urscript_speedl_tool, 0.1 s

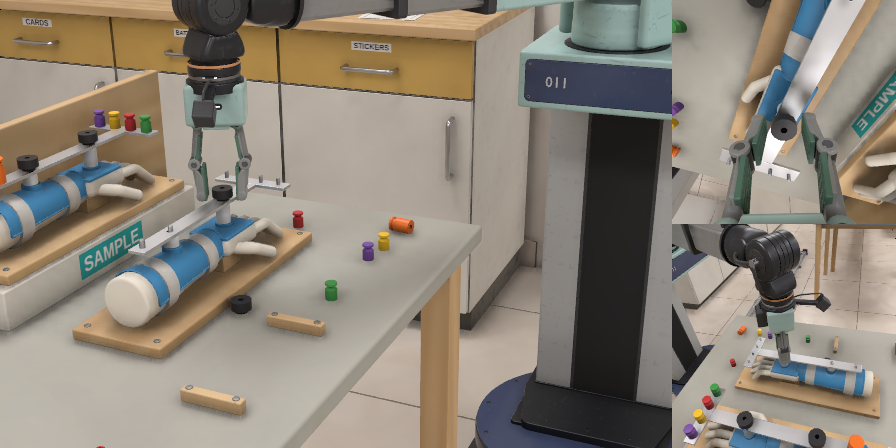R -152 418 1191, 0 100 0, -100 0 -1, 36. Camera 516, -1 37 93, 100 2 0

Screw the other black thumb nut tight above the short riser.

speedl(in_tool([0.084, -0.014, -0.092, 0.00, 0.00, -0.59]), a=5)
rq_move(160)
